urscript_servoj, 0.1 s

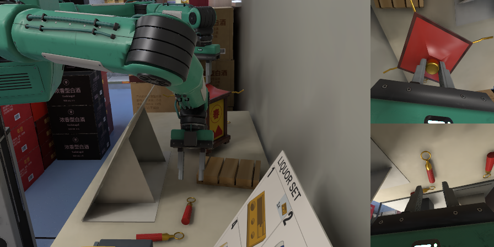R joints 86 40 -118 108 -102 91 3, 475 -286 95, -17 -45 -88, 93 -36 0, 42. L joints 91 26 -92 93 90 -89 -61, 606 73 267, -1 1 -100, -79 62 1, 27. Torso joints 746. Base. Camera 321 -1038 528, 18 92 -35, 98 -20 -4
servoj([1.5059, 0.7032, -2.0576, 1.8864, -1.7844, 1.5911, 0.0449]) # right
rq_move(157) # right
servoj([1.5810, 0.4476, -1.6041, 1.6202, 1.5774, -1.5490, -1.0624]) # left
rq_move(193) # left
set_torso([0.746])
set_base([0.000, 0.000, 0.0000])

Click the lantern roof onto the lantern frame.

servoj([1.4617, 0.7018, -2.0929, 1.8562, -1.8284, 1.5953, 0.0550]) # right
servoj([1.5833, 0.4542, -1.6047, 1.6424, 1.5787, -1.5501, -1.1255]) # left
rq_move(255) # left
set_torso([0.747])
